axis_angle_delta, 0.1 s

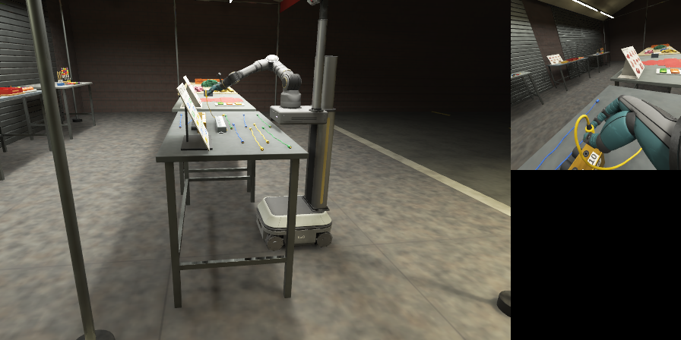R 590 -176 1004, 76 19 -62, 22 -98 -3, 2, tips 13 29 104, 13 50 105, 6 38 53. Base. Camera 651 2096 1203, -16 -94 -31, -99 17 2

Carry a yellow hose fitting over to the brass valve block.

position: 3.7 6.6 -3.3; rotation: 0.30 0.30 0.91 1.7; gripper: 0.0; thumb: 0.1 1.1 -0.4; index: 0.2 -1.1 -0.4; middle: 0.0 0.0 0.0
base: 0.0 0.0 0.0
